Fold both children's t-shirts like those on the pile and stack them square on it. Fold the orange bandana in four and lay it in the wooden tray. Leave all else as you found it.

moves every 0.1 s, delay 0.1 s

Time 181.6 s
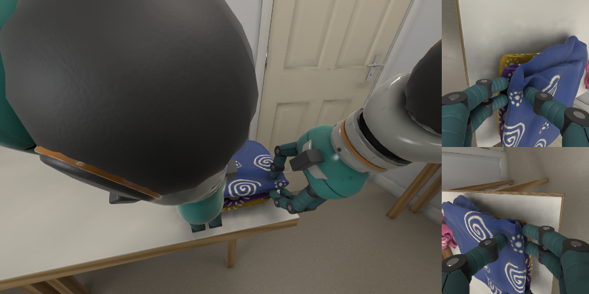C530 R528552304479582553514556418019t500481646i512517647m488518647e615502271 L495552297499582557480444581019t500519646i512483646m488483647e425480271 E488530

hold
R500499500t500497500i500503500m500503500 Lt500503500i500497500m500497500
L501500499
R501499500t500496500i500504500m500504500 L501499499t500504500i500496500m500496500
R501499499499500500500 L500498499499500500500m500497500
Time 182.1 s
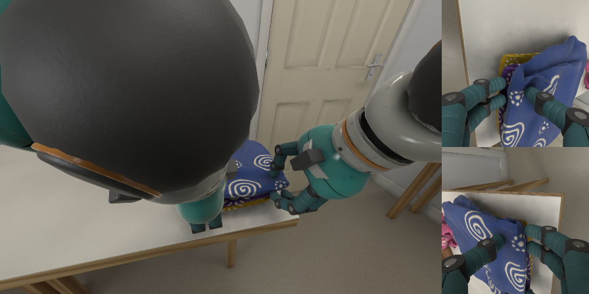C530 R528552304479582553514556418024t500479646i512520647m488520647e615502271 L495552297499582557480444581024t500521646i512480647m488481647e425480271 E488530

R500497497498500499500t500498500i500503500m500503500 L500497498498500500500t500502500m500497500
R501494496497500499500 L501494497497500500500
R501491495496500499500t500498500i500502500 L501491495496500499500t500502500i500498500m500498500
R502489495496500499500 L501489494496500499500e497489500
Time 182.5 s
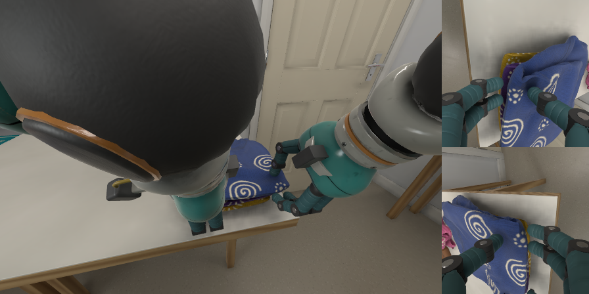C530 R528550302480584550514553416030t500476646i512523647m488523647e615500272 L495549295499584554480447583030t500524646i512477647m488477647e424478271 E488530

R502489496496500499500t500498500m500501500 L500489495496500499500t500502500i500498500m500498500
R502488497496499499500i500501500 L500488496496500499500
R502487498495499499500t500497500i500503500m500503500 L499488498496500499500t500502500i500497500m500497500
R503486502495500500500 L496486501496501499500i500498500m500498500
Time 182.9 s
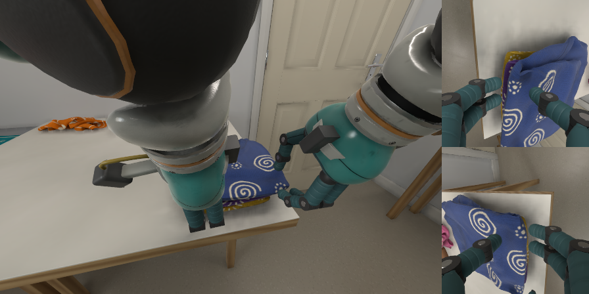C530 R529545300481587544516547413033t500474646i512524647m488524647e615495274 L495545293500588548479453586034t500526646i512475647m488475647e422473271 E488530

R505486506495500500500t500497500i500503500m500504500e504481503 L493485503495501498500t500503500i500497500m500497500
R507485509495499499500 L489485505495500498500
R508483512495499499500t500497500i500503500m500503500 L486484507495500498500t500504500i500496500m500497500
R509482514495500500500 L484482509496500498500i500497500
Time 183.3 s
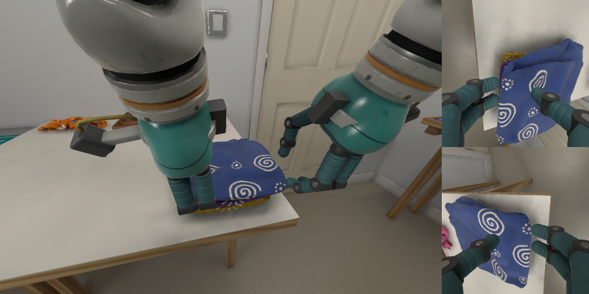C530 R531539302481590538516542410039t500471646i512527647m488528647e617489275 L492539294502590543479458589039t500528646i512473647m488473647e417469270 E488530

R510482516495500500500t500496500i500504500m500504500 L482482510496500498500t500504500i500496500m500496500
R510483517496500499500 L481482510495501498500
R509483517496499499500t500497500i500504500m500504500 L480482511495501498500t500503500i500497500m500496500
R508483518495499500500 L480483512495500498500
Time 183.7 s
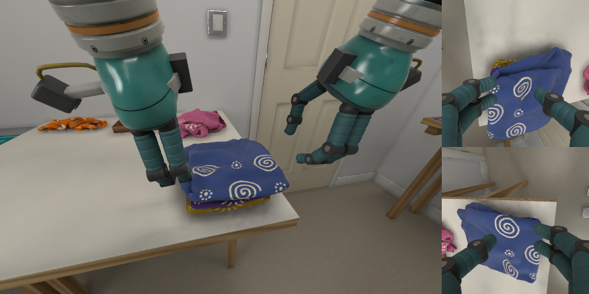C530 R536530310481593531517534408047t500467646i512531647m488531647e619480274 L483530299506593536479466592047t500533646i512469647m488469647e406463264 E488530

R507484517495500500500t500497500i500504500m500503500 L482484512496500499500t500503500i500496500m500496500e487487490
R505486516495500499500 L484486512496500499500i500497500
R503487515495499499500t500495500i500504500m500504500 L486487512496500498500t500505500i500495500m500496500
R501489514495499500500 L488489511495500498500m500497500
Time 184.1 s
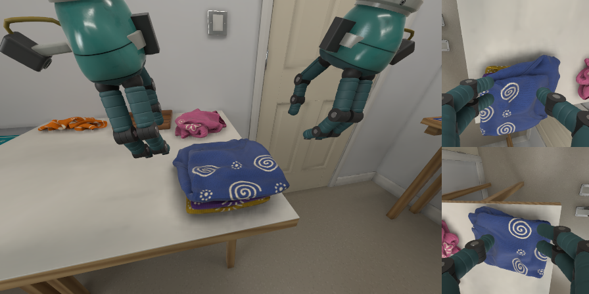C530 R539524316481595524517528405052t500465646i512534647m488534647e619477275 L477524303508595530479472594052t500535646i512466647m488466647e402459261 E488530

R501489514496500500500t500494500i500505500m500506500 L488489511495500498500t500506500i500495500m500495500
R501489514496500500500 L489489511496501498500
R500490514496500500500t500495500i500506500m500506500 L489490512496501498500t500505500i500495500m500494500
R499491514496500500500 L490491512496500499500i500496500m500496500
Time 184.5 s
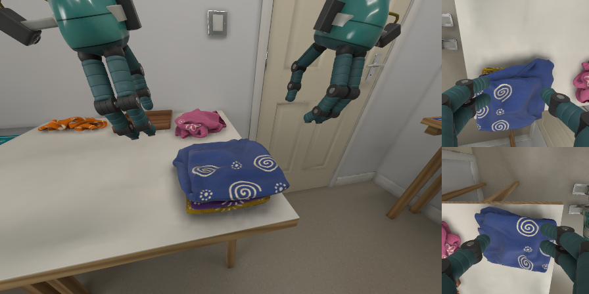C530 R539519322481597517518521404062t500459646i512539647m488539647e616475278 L472519308511597523479480596062t500541646i512461647m488461647e399458259 E488530

R499491514496499499500t500495500i500506500m500505500 L490491512496500499500t500505500i500494500m500494500
R500491515495499499500 L491491513496500498500m500496500
R498492515495500500500t500495500i500505500m500505500 L491493513496500498500t500505500i500494500m500495500
R498493515496500500500 L492494513496500498500i500496500
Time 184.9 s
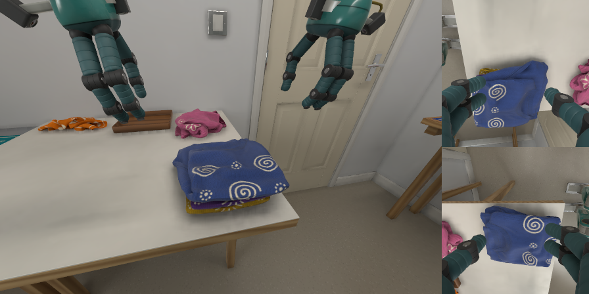C530 R539515328481598510519513403073t500455646i512545647m488544647e611474282 L467515313514598516479487597073t500545646i512456647m488456647e399457259 E488530

R498495511497500500500 L494495510
R499498505 L497497505499500500500
hold
hold
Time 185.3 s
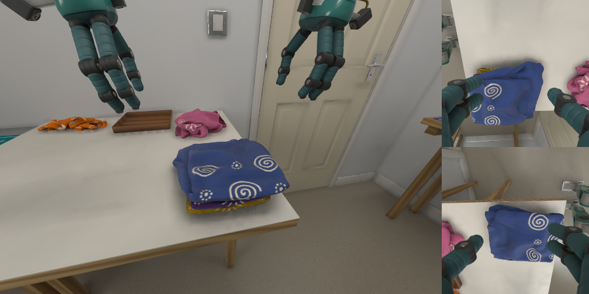C530 R538513333481598505519509402079t500452646i512547647m488547647e606473285 L465513317515598512479491597079t500549646i512452647m488453647e401457259 E488530

hold
hold
L500501500
R500500501 L500502500
hold
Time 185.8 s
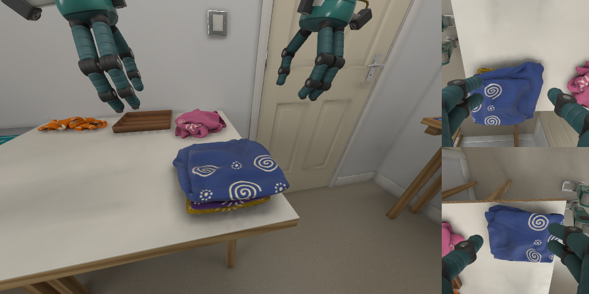C530 R538513333481598505519509402079t500452646i512547647m488547647e606473285 L465513317515598512479491597079t500549646i512452647m488453647e401457260 E488530

hold
hold
L496504502502504499500t500499500i500501500m500501500
L492508503503507499500t500498500i500503500m500502500
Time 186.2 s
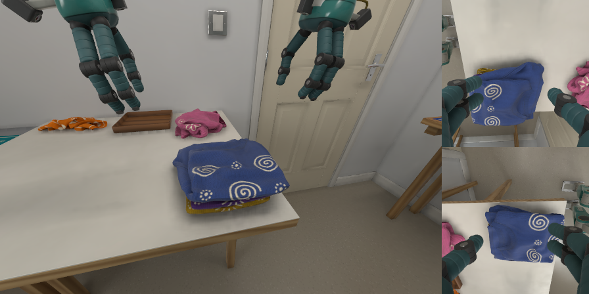C530 R538513333481598505519509402079t500452646i512547647m488547647e606473285 L465513318515598512480491597079t500549646i512452647m488453647e401457260 E488530

L490509504503508498500t500494500i500504500m500504500
L491509505504509498500t500497500i500503500m500503500
L491511505504510498500t500496500i500504500m500504500
L491511504504510498500t500488498i500510499m500510499
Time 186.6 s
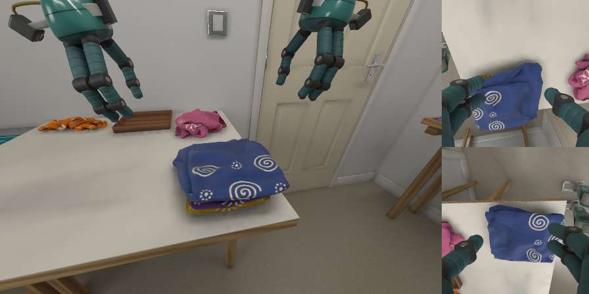C530 R538513333481598505519509402079t500452646i512547647m488547647e606473285 L461518320520597515492486599072t500545646i512455647m488456647e397461257 E488530

L491511505504510498500t500500499i500501500m500501500
L491512505505511498500t500491499i500508499m500508499
L491513505505512498500t500502500i500501500m500501500
L491514506506513497500t500498500i500504500m500503500
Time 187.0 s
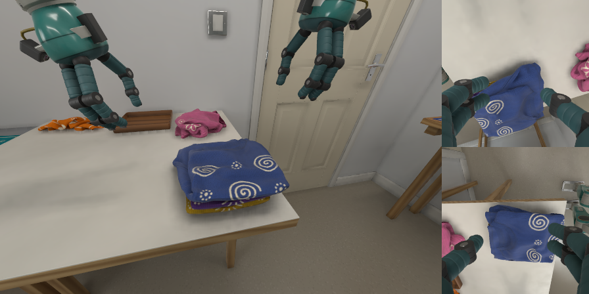C530 R538513333481598505519509402079t500452646i512547647m488547647e606473285 L457523322526595518508479597059t500538645i512462646m488462646e393465255 E488530

L492515506506514497500t500496500i500503500m500503500
L492516506506514497500t500497500
L493516507506515497500t500495500i500504500m500504500
L494516507507516497500t500487498i500511499m500511499
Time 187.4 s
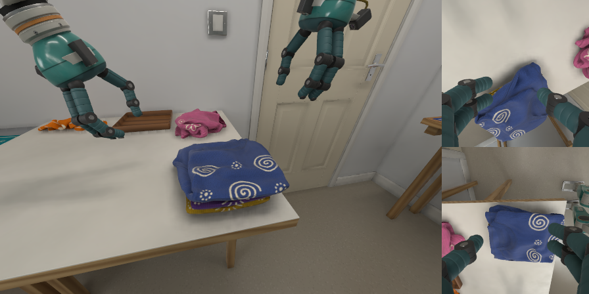C530 R538513333481598505519509402079t500452646i512547647m488547647e606473285 L454529325535592520527470591053t500535645i512465646m488465646e390471252 E488530

L496517506507516497500t500497500i500505500m500505500
L497517506507516497500t500494499i500505499m500505499
L498516506509515497500t500502502i500500501m500500501
L499516506512514498500t500496500i500503500m500503500
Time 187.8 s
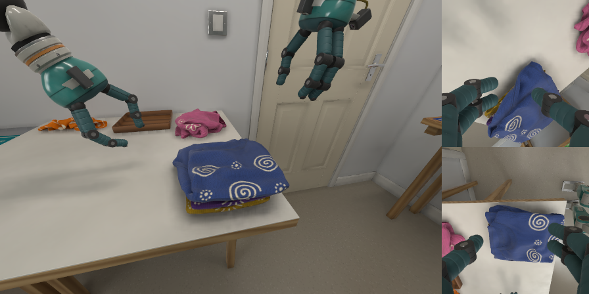C530 R538513333481598505519509402079t500452646i512547647m488547647e606473285 L452536328545587520546459578039t500528644i512472646m488472646e390479251 E488530

L500516506512514498500t500501501i500501501m500501501
L502516506512513498500t500496499i500503499m500503499
L504516506511512498500t500500501i500501500m500501500
L504515505511512498500t500496500i500503500m500503500
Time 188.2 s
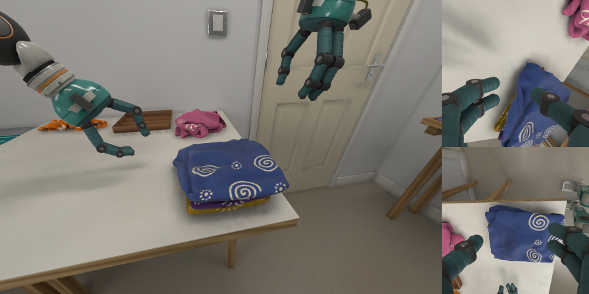C530 R538513333481598505519509402079t500452646i512547647m488547647e606473285 L453544331553581526559443556035t500526645i512474646m488474646e390488249 E488530

L505514505510512498500t500500501i500501501m500501501
L506513505510511498500t500496499i500503500m500503500
L506512505509510498500t500501500i500501500m500501500
L506511504508510498500t500500501i500500501
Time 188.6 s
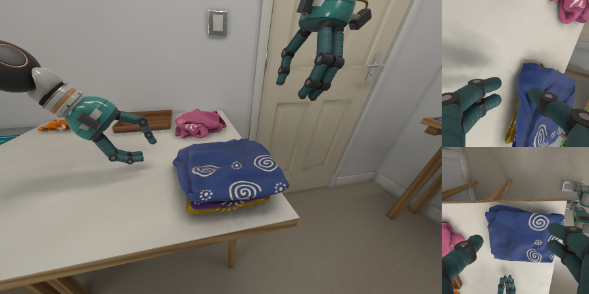C530 R538513333481598505519509402079t500452646i512547647m488547647e606473285 L456549333560575528565434538031t500524645i512476646m488476646e391494248 E488530

L507510504508509498500t500497500i500502500m500502500
L507509504508508499500t500499500
L507509503507508499500t500495499i500504499m500504500
L507508504506507499500t500499500i500501500m500499500
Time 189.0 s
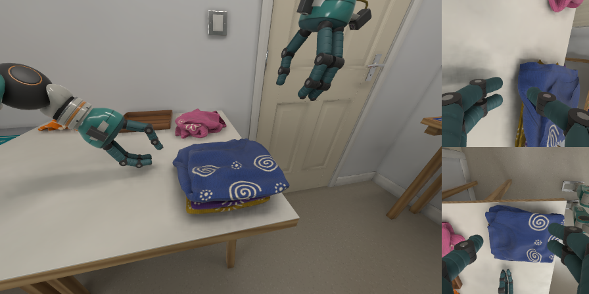C530 R538513333481598505519509402079t500452646i512547647m488547647e606473285 L459553335566570528567429521028t500523645i512477647m488477646e395500249 E488530

L507509503506507499500t500501500i500501500m500501500
L506508502505506499500t500502500
L504504501503503499500
hold
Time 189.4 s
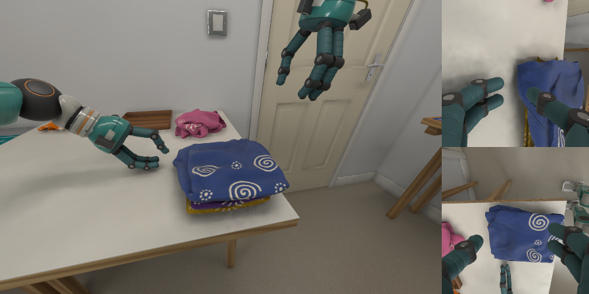C530 R538513333481598505519509402079t500452646i512547647m488547647e606473285 L462556336570566527567426509027t500523645i512478646m488478646e399504250 E488530

L501500500
hold
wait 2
L501502502
L503504503
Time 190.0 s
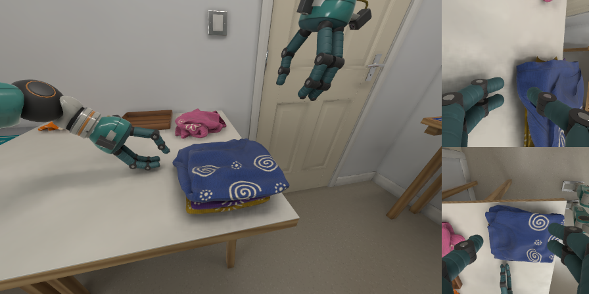C530 R538513333481598505519509402079t500452646i512547647m488547647e606473285 L462556337570566528567426508027t500523645i512478646m488479646e399505250 E488530

L505504504500501500500
L505504504
L507504504
L508505504
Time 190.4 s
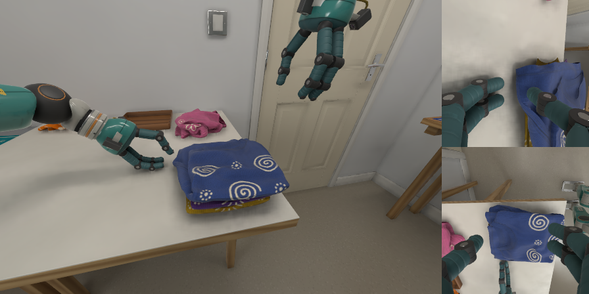C530 R538513333481598505519509402079t500452646i512547647m488547647e606473285 L464558338570566527567426508027t500523645i512478646m488479646e402506251 E488530

L509503504
L510503504
L511503504
L512503503m500497501
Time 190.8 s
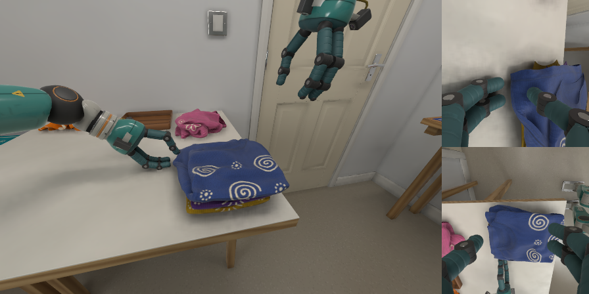C530 R538513333481598505519509402079t500452646i512547647m488547647e606473285 L468559340570566527567426508026t500523645i512478646m488481646e405506254 E488530

L512502502
L511501501m500495501
L509500501m500495501
L507498501
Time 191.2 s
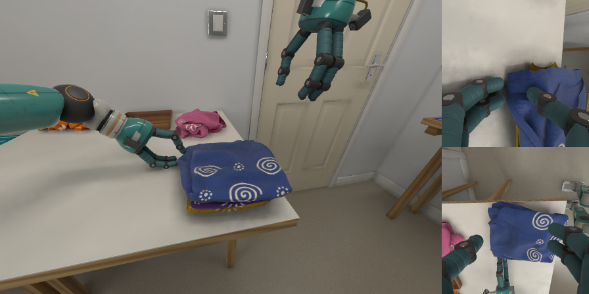C530 R538513333481598505519509402079t500452646i512547647m488547647e606473285 L473559341570566527567426508026t500523645i512478646m488480646e408506255 E488530

L505495501t500500501m500496501
L503494500
L501495500m500501500
hold
